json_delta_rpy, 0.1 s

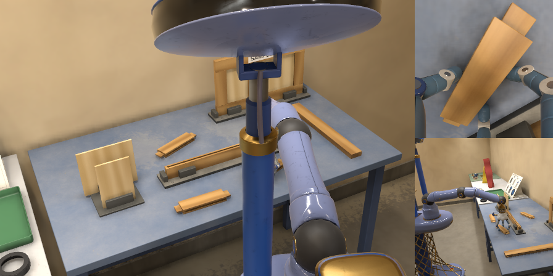R 709 5 17, 1 -1 -100, 78 62 0, 62, tips 0 -39 147, 34 20 147, -34 20 147. Base. Camera -730 265 1106, 84 -4 -55, -8 -100 -5

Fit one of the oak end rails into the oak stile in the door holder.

{"arm": {"grip": 0.36, "thumb": {"thumb_x": 0.0, "thumb_y": 7.1, "thumb_z": -1.8}, "index": {"index_x": -7.0, "index_y": -3.7, "index_z": -1.9}, "middle": {"middle_x": 8.6, "middle_y": -4.6, "middle_z": -1.9}}}
